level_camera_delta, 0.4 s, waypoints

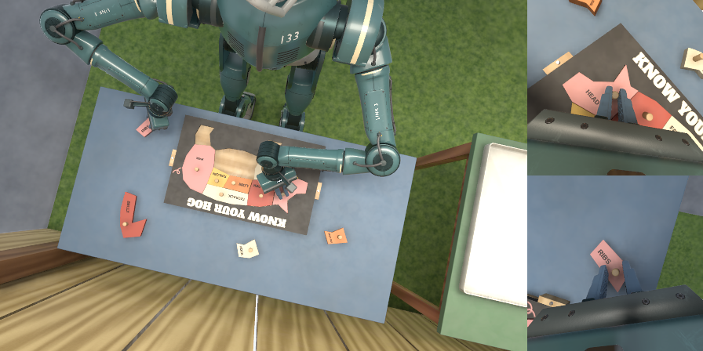R -364 1215 276, -43 90 -10, -25 -1 97, 26. L 69 1203 34, 23 83 -50, -91 0 -42, 12. Base. Camera 1245, 1 100 8, 100 -1 0

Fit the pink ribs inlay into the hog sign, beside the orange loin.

R500500500500500500480 L500503500500500500514 B500500500
